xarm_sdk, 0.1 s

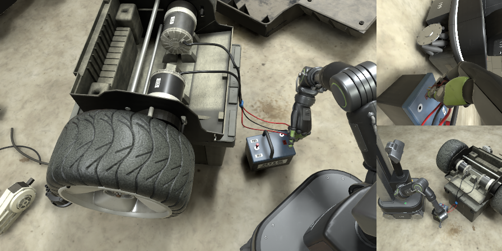R 362 -202 149, 24 43 -87, -88 47 -1, 0, tips 28 45 112, 24 71 114, 6 50 63, -12 48 56, -37 112 79. Camera 172 295 1119, 42 -23 -88, -63 -77 -10
arm.set_servo_cartesian([362.0, -202.4, 149.5, -179.2, 29.9, -117.8])
arm.set_gripper_position(0)
arm.move_thumb(27.8, 45.2, 112.4)
arm.move_index(24.2, 71.4, 113.8)
arm.move_middle(6.2, 49.9, 62.9)
arm.move_ring(-11.7, 47.8, 56.5)
arm.move_little(-37.4, 111.6, 79.2)

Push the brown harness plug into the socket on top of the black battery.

arm.set_servo_cartesian([366.2, -194.7, 149.5, -178.0, 27.4, -116.8])
arm.move_thumb(28.4, 66.0, 101.6)
arm.move_index(23.5, 56.5, 111.7)
arm.move_middle(6.4, 49.9, 62.6)
arm.move_little(-37.3, 111.7, 79.3)
